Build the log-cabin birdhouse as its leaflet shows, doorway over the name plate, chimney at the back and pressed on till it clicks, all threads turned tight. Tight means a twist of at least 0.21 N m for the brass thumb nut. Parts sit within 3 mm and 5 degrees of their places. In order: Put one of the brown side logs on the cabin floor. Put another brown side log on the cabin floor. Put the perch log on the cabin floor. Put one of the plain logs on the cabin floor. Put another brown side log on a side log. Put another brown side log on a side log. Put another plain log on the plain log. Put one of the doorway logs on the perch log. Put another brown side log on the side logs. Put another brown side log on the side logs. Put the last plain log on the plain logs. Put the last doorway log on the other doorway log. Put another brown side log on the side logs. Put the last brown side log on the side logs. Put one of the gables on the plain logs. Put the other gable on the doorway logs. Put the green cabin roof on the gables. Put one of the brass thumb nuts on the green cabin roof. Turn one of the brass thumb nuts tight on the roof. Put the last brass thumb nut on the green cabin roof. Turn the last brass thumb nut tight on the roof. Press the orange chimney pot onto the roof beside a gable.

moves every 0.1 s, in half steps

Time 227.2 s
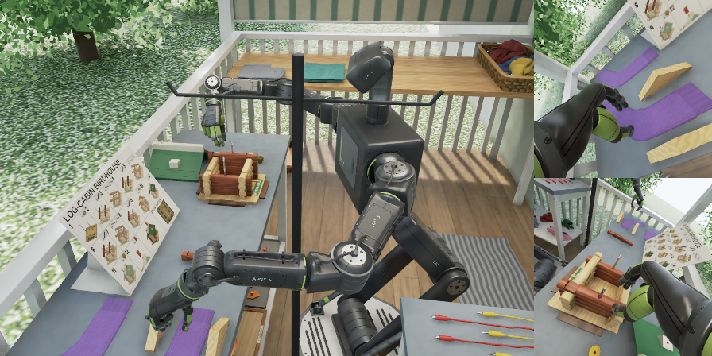C531 R451682627520597489483493402037t515521624i523573626m507572625r490540566l478539560e516648660 L439695419499600494598500482035t515478625i523428625m506427626r490460566l478461559e537656421

hold
R503514500
R503532500
R503544500
R503544500
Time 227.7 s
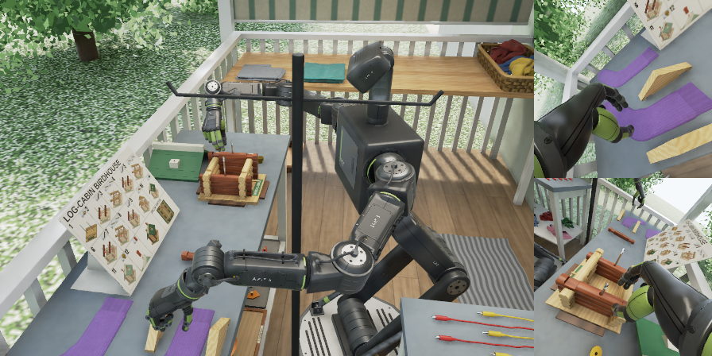C531 R451689627520597489483493402037t515521624i523573626m507572625r490540566l478539560e517650660 L439695419499600494598500482035t515478625i523428625m506427626r490460566l478461559e537656421

R503538500e500506500
R502528499
R500516497
R500508494
R500502494
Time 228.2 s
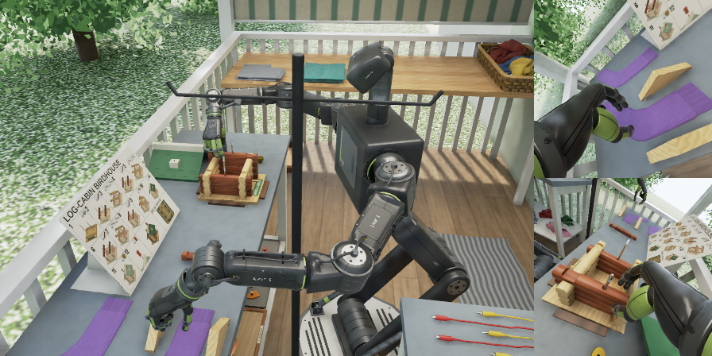C531 R451696627520597489483492402037t515521624i523573626m507572625r490540566l478539560e517652660 L439695419499600494598499482035t515478625i523428625m506427626r490460566l478461559e537656421

R502500496
R502500496
R503502497
R503502497
R503502497t500501500
